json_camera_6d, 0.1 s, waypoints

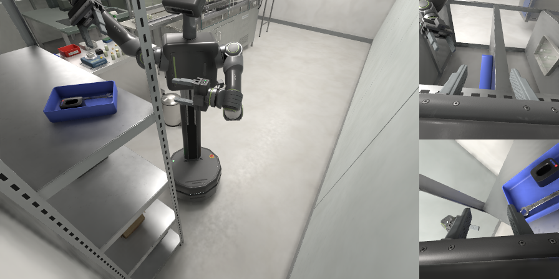R -362 -328 654, 40 91 -12, -83 42 37, 60. L -119 -181 757, -96 -21 17, -3 70 71, 71. Camera 1810, 3 -70 -71
{"right": {"position": [-0.362, -0.328, 0.654], "rotation": [-0.391, 0.048, -0.919, -0.827, 0.420, 0.373], "gripper": 0.060}, "left": {"position": [-0.119, -0.181, 0.757], "rotation": [0.268, -0.683, 0.680, -0.030, 0.699, 0.714], "gripper": 0.071}}

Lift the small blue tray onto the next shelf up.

{"right": {"position": [-0.361, -0.328, 0.653], "rotation": [-0.384, 0.046, -0.922, -0.832, 0.416, 0.368], "gripper": 0.060}, "left": {"position": [-0.120, -0.181, 0.758], "rotation": [0.262, -0.682, 0.683, -0.027, 0.702, 0.711], "gripper": 0.071}}
